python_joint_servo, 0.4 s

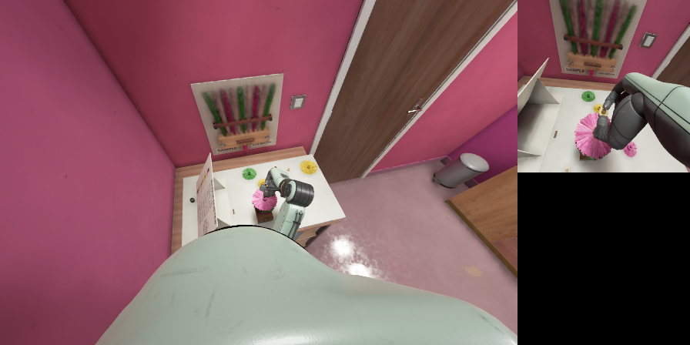R joints 40 -2 135 29 -99 3, 461 -140 336, 15 36 -92, 92 -38 0, 6, tips 23 37 128, 24 71 131, 8 53 80, -13 50 71. Torso joints 828. Base. Head -14 55. Camera 100 -18 998, 56 -14 -82, -24 -97 0
arm.servo_j([0.706, -0.038, 2.359, 0.513, -1.728, 0.061])
arm.gripper.move(0.006)
arm.move_thumb(0.023, 0.037, 0.128)
arm.move_index(0.024, 0.071, 0.131)
arm.move_middle(0.008, 0.053, 0.080)
arm.move_ring(-0.013, 0.050, 0.071)
torso.move(0.828)
base.move(0.000, 0.000, 0.000)
head.move(-0.245, 0.961)

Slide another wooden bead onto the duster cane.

arm.servo_j([0.707, -0.143, 2.215, 0.506, -1.508, -0.061])
arm.gripper.move(0.000)
arm.move_thumb(0.023, 0.041, 0.127)
arm.move_index(0.024, 0.068, 0.130)
arm.move_middle(0.008, 0.053, 0.079)
arm.move_ring(-0.013, 0.050, 0.070)
base.move(0.000, 0.000, 0.001)
head.move(-0.246, 0.961)
